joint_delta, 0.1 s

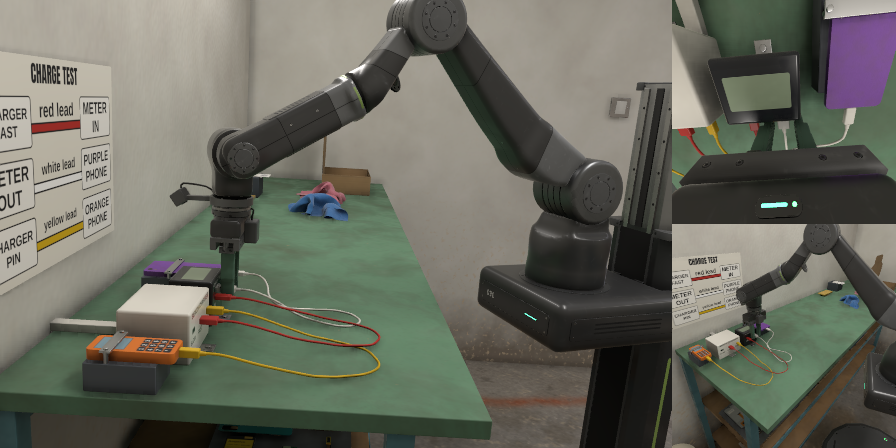R joints 0 59 60 0 61 19, 696 -60 52, 0 0 -100, -32 -95 0, 27. Torso joints 491. Base. Camera 848 893 368, -32 -92 -21, -95 32 6

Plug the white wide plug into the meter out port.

R500494499500508501500 B500500500
